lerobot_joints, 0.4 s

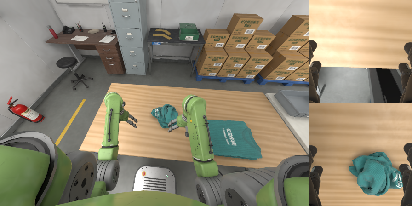R joints -12 -52 92 78 106 164 28, 366 -135 1036, 0 0 -100, 0 100 0, 126, tips 18 -74 147, 18 74 147, -18 74 147, -18 -74 147. L joints 6 -43 82 73 59 -147 143, 397 234 986, 0 0 -100, 0 -100 0, 126, tips 18 74 147, 18 -74 147, -18 -74 147, -18 74 147. Torso joints 800. Base. Head 5 53. Camera 107 7 1638, 59 5 -81, 9 -100 0
{"right_j1.pos": -12.3, "right_j2.pos": -51.7, "right_j3.pos": 91.7, "right_j4.pos": 78.0, "right_j5.pos": 105.5, "right_j6.pos": 164.2, "right_j7.pos": 27.9, "right_grip.pos": 100, "right_thumb_x.pos": 18.4, "right_thumb_y.pos": -73.8, "right_thumb_z.pos": 146.7, "right_index_x.pos": 18.4, "right_index_y.pos": 73.6, "right_index_z.pos": 146.7, "right_middle_x.pos": -18.4, "right_middle_y.pos": 73.6, "right_middle_z.pos": 146.7, "right_ring_x.pos": -18.4, "right_ring_y.pos": -73.6, "right_ring_z.pos": 146.7, "left_j1.pos": 6.5, "left_j2.pos": -42.7, "left_j3.pos": 82.4, "left_j4.pos": 72.7, "left_j5.pos": 59.4, "left_j6.pos": -147.2, "left_j7.pos": 143.0, "left_grip.pos": 100, "left_thumb_x.pos": 18.4, "left_thumb_y.pos": 74.0, "left_thumb_z.pos": 146.6, "left_index_x.pos": 18.4, "left_index_y.pos": -74.1, "left_index_z.pos": 146.5, "left_middle_x.pos": -18.4, "left_middle_y.pos": -74.1, "left_middle_z.pos": 146.5, "left_ring_x.pos": -18.4, "left_ring_y.pos": 74.1, "left_ring_z.pos": 146.5, "t1.pos": 800.2, "forward.pos": 0.0, "left.pos": 0.0, "turn_left.pos": 0.0, "pan.pos": 4.9, "tilt.pos": 53.5}

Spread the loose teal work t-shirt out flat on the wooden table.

{"right_j1.pos": -12.5, "right_j2.pos": -48.3, "right_j3.pos": 91.2, "right_j4.pos": 75.1, "right_j5.pos": 105.9, "right_j6.pos": 163.8, "right_j7.pos": 27.4, "right_grip.pos": 97, "right_thumb_x.pos": 18.4, "right_thumb_y.pos": -68.6, "right_thumb_z.pos": 147.7, "right_index_x.pos": 18.4, "right_index_y.pos": 66.4, "right_index_z.pos": 148.8, "right_middle_x.pos": -18.4, "right_middle_y.pos": 66.4, "right_middle_z.pos": 148.8, "right_ring_x.pos": -18.4, "right_ring_y.pos": -66.4, "right_ring_z.pos": 148.8, "left_j1.pos": 6.5, "left_j2.pos": -42.7, "left_j3.pos": 82.3, "left_j4.pos": 72.6, "left_j5.pos": 59.4, "left_j6.pos": -147.1, "left_j7.pos": 143.0, "left_grip.pos": 100, "left_thumb_x.pos": 18.4, "left_thumb_y.pos": 74.0, "left_thumb_z.pos": 146.6, "left_index_x.pos": 18.4, "left_index_y.pos": -74.1, "left_index_z.pos": 146.5, "left_middle_x.pos": -18.4, "left_middle_y.pos": -74.1, "left_middle_z.pos": 146.5, "left_ring_x.pos": -18.4, "left_ring_y.pos": 74.1, "left_ring_z.pos": 146.5, "t1.pos": 800.2, "forward.pos": -0.2, "left.pos": 0.0, "turn_left.pos": 0.0, "pan.pos": 4.9, "tilt.pos": 53.5}
